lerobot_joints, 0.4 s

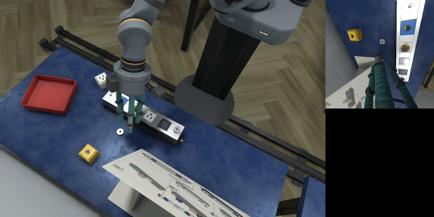R joints 24 -7 42 100 27 28 1, 682 -144 114, 36 13 -92, -75 -55 -37, 46. Torso joints 777. Camera 916 53 751, -46 -18 -87, -49 87 8
{"j1.pos": 24.1, "j2.pos": -6.6, "j3.pos": 41.6, "j4.pos": 99.8, "j5.pos": 27.3, "j6.pos": 27.9, "j7.pos": 0.8, "grip.pos": 36, "t1.pos": 777.3}

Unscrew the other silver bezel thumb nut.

{"j1.pos": 15.7, "j2.pos": -0.1, "j3.pos": 34.3, "j4.pos": 113.8, "j5.pos": 46.4, "j6.pos": 20.8, "j7.pos": 33.7, "grip.pos": 36, "t1.pos": 777.3}
